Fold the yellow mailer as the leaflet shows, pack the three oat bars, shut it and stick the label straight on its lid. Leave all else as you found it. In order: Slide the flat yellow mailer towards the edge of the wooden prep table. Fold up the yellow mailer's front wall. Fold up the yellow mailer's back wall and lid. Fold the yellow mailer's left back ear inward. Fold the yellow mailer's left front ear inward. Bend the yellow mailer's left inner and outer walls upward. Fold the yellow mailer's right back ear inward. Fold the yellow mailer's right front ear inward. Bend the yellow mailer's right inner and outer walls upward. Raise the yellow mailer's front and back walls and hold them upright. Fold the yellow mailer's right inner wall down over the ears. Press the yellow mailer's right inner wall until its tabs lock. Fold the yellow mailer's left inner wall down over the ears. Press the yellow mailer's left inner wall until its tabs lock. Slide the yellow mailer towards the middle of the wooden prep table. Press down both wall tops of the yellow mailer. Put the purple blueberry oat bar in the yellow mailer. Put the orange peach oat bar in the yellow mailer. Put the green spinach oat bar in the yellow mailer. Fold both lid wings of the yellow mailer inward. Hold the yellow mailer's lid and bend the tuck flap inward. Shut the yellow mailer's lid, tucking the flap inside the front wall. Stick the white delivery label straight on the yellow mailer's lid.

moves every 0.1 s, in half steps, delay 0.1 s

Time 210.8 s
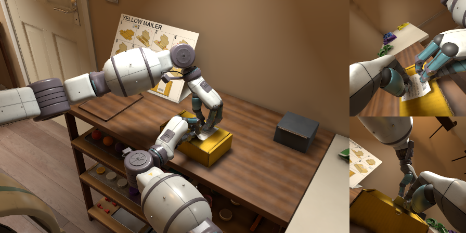C537 R519673462559553561537415538000t522549653i530565655m506566654e540665320 L530676474499600498415500552000t520449652i530437654m506438653e406641457

Lt502488496m500502499
Rt501505499i500497499
R500498500t501500500i501500500m500500501 L498512502
Rt500499500i500501500m500501500
L500512502t502494499i500504499m499500500
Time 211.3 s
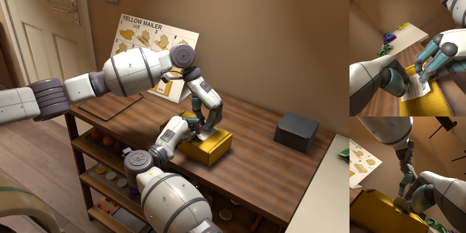C537 R519673462559553561537415538000t522546653i530565655m506566654e540664320 L530676474499600498415500552000t520449652i529437654m506438653e406641457

Rt500500499i499502500m500502500 Lt501500500i501500500m500499501
Rt500500499i500502500m500502500 Lt502497499i500502499m500499500
Rt500499499i500503500m500503500 Lt502492497i500505498m500501499
Lt502494498i499506498m500503499
Lt502495499i499505499m500503500
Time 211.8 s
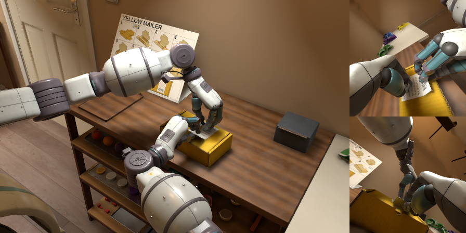C537 R519673462559553561537415538005t522543653i530568655m506569654e540664320 L530676474499600499415500552000t520450652i530437654m506438653e406641457

Li499503499m501500500
Rt500499499i500504500m500504500 Lt502493498i500503498
Rt500498500i500506500 Lt502494498m500499499
R500498500i500505500 Lt502492497i500505498m500501499
Rt500499500m500502501 Lt502491497i499506498
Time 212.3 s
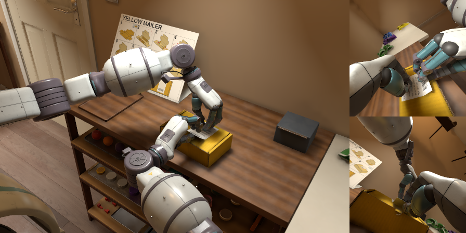C537 R519673462559553561537415538012t522540653i530574655m506573654e540664320 L530676474499600499415500552000t520449652i530436654m506437653e406641457

R498500498t500498500i500502500m500503501 Lt502491497i499507497m500502499
R497502495t499498500 L498512502t502490497i499507497
R495500495 Lt503489496i500508497m500503499
R493500493 Lt503488496
R492500489 L500512502
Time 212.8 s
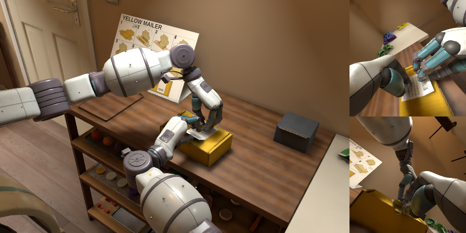C537 R518673461559553561537415538018t522537654i530576655m506576655e540665320 L530676474499600498415500552000t520449652i530437654m506438653e406641457

R490500488t499502499
R490500488 L500512502
R488500486t499503499
R486500486e503498494
R486500486
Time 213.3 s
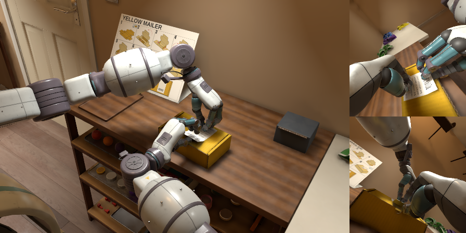C537 R516673458559553561537415538017t522538653i530576655m506576655e540665318 L530676474499600499415500552000t521449652i530437654m506438653e406641457

R488502486
R490506488t500501500
R490506488
R488506486
R486506484
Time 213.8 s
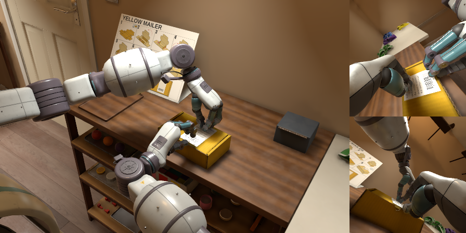C537 R512674454559553561537415538015t521540653i530576655m506576655e539667316 L530676474499600499415500552000t520448652i530437654m506438653e406641457

R483504479e499504492
R481508479e499504492
R481512479e497508491
R484520483t500502501i500496500m500496500e493510491
R489530490t500504501i500495500m500494500e493512491
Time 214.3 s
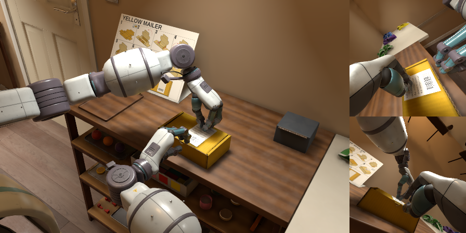C537 R507676448559553561537415538014t521540653i530575655m506575655e538669314 L530676474499600499415500552000t520448652i530437654m506438653e406641457

R496536497t500504500i500495500e493512493
R502542502t500506500i500494500m500494500e493512495
R507536507t500506500i500494500m500494500
R512530512t500505500i500494500
R515522519t500505499
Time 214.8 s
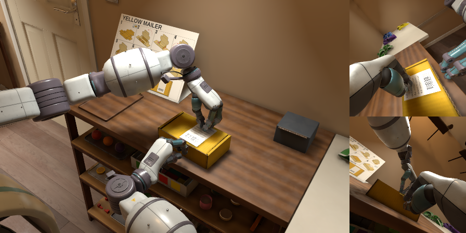C537 R508685449559553561537415538000t521548654i530566655m506566655e536671313 L530676474499600499415500552000t520448652i530437654m506438653e406641457

R520516524t500504499i500496499m500498499
R517508519t501508498i500494498m500497499
R509504509t501510497i500493497m500496498
Rt501504499i500499500m500499500 L500514502
Rt501503499
hold
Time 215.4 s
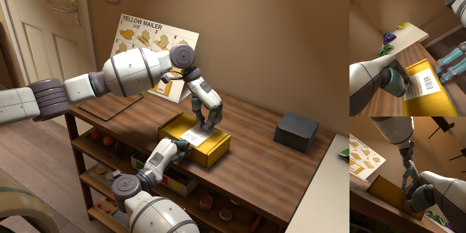C537 R511687452559553561537415538000t521550653i530563655m506563654e536672314 L530676474499600499415500552000t520448652i530437654m506438653e406641457

R503502505t500503499i500500499m500501500
hold
hold
L498514502
Rm500499500 L491512492500500500500
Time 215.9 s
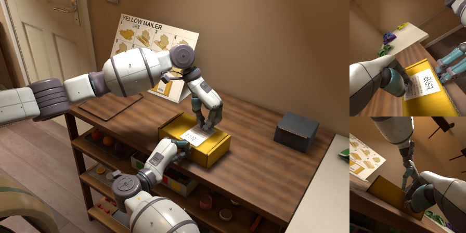C537 R511687452559553561537415538000t521549653i530564654m506564654e536672314 L530676474499600499415500552000t520448652i530437654m506438653e406641457

L484510483502500498500
L479508478
L480508476502500498500
L481508477505500497500
L481508477
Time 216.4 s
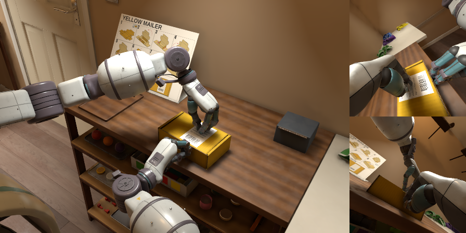C537 R511687452559553561537415538000t521549653i530564654m506563654e536672314 L525676470501600501414500552000t520448652i530437654m506438653e398645459

L480508476502500498500
L480508476503498496500
L480510476503500496500
L479510478502500498500
L481510477502500498500
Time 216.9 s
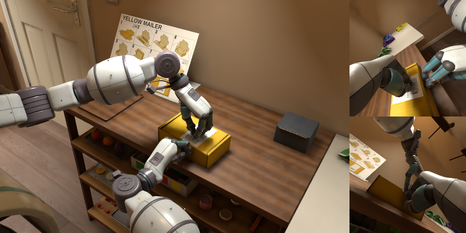C537 R511687452559553561537415538000t521549653i530564654m506563654e536672314 L520676464504600505414501551000t520448652i530437654m506438653e390649459

L481510477502500498500
L488510486502500498500
hold
Ri501500500
Lt502495499i499504499m500500499
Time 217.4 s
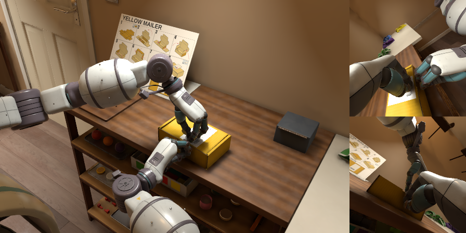C537 R511687452559553561537415538000t521549653i530564654m506563654e536672314 L517676460506600507414502551000t520448652i530437654m506438653e386651459

R500502500 L500504500t501500500i499500500m500499501
R491502491e502498498 L500484500i500499500
R481498477t500502499m500501500e503498492 L498460502t502497498i500501499
R483488465t500493500i500508502m499508501 L486448512500498500500t501506500i501493501m500491501
R493480456t500480501i502524503m499524502 L468452521500494498500t501520502i500482502m500481502
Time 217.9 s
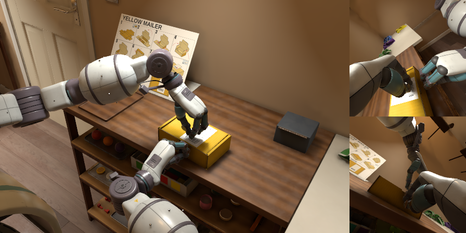C537 R508687448559553561537415538000t521549653i531566655m506565655e537671312 L516670461506600507414502551000t520450652i530435654m506436654e386648461

R511466447t501472501i499537501m500530501 L448462536502490498500t501531502i501465502m500471501
R524452441t500471500i499526499m500522500e533466447 L433470548502488498500t501528501i499477500m500478500
R532444438t500482499m501514498e538456441 L427474553501488496500i499484498m500486498
R534444441m500508499e536454441 L424476555501488496500t500507499i499494498m500490499
R528454452i499501499 L424476555503488496500
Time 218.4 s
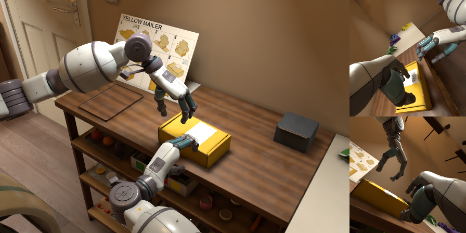C537 R514674432559553561537415538061t521517653i531599655m506597655e545662297 L499661474508599509409504541058t521483654i530403655m506405654e368646465

R517470468t501500500i499500499 L424474555503488496500
R508486485 L424476555500488498500
L424476557500488498500
L426476555503488496500e428480505
L429478551503488496500
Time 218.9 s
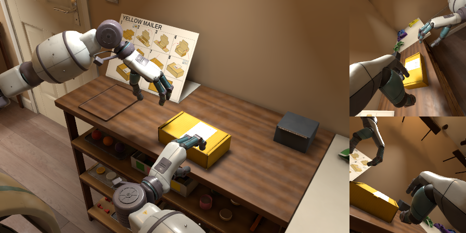C537 R516670428559553561537415538062t522516653i530599654m506599655e547659293 L479654489511599512405506531062t521483653i530401655m506401654e349643467

L454484531
hold
L502502500500500502500
hold
hold
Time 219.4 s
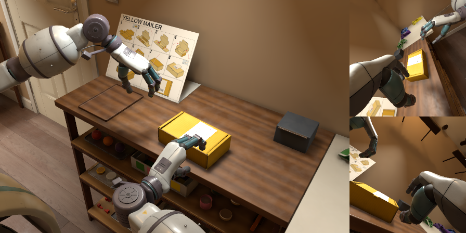C537 R517670428559553561537415538062t522516653i530599654m506599655e547659293 L473652493511599513404507528062t521483653i530401655m506401654e343641467

hold
R498500500
R498500502 L500502500
L500502500
hold
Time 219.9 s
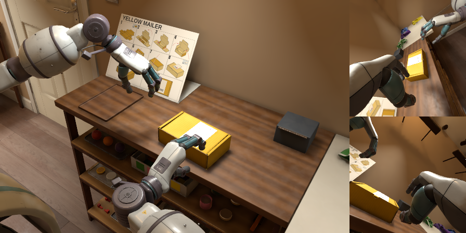C537 R516670428559553561537415538062t522516653i530599654m506599655e546660293 L473652493511599513404507528062t521483653i530401655m506401654e343641467

hold
hold
hold
hold
hold
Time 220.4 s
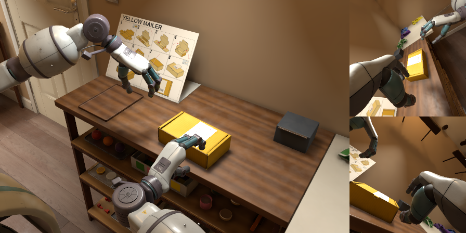C537 R516670428559553561537415538062t522516653i530599654m506599655e546660293 L473652493511599513404507528062t521483653i530401655m506401654e343641467

hold
hold
hold
hold
hold
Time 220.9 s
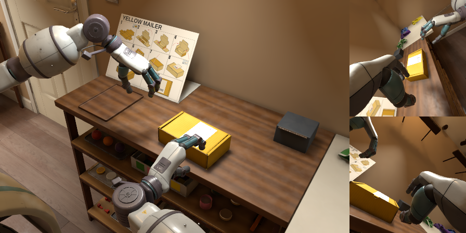C537 R516670428559553561537415538062t522516653i530599654m506599655e546660293 L473652493511599513404507528062t521483653i530401655m506401654e343641467

done
